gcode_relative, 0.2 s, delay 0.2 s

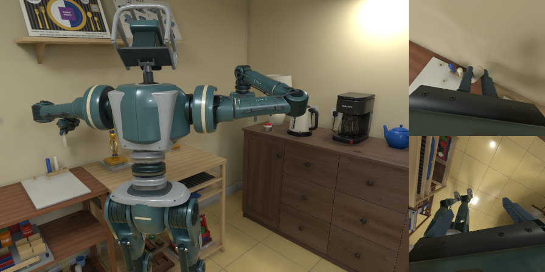R 299 -335 409, 0 0 -100, 0 -100 0, 110. L 457 721 262, 27 65 -71, 92 -39 0, 20. Base. Camera -951 -381 696, 94 17 -28, 17 -99 -2

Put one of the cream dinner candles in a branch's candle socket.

T2 G91 G1 X4.4 Y-41.5 Z21.7 A0.1 B0.0 C-3.4 S10.1
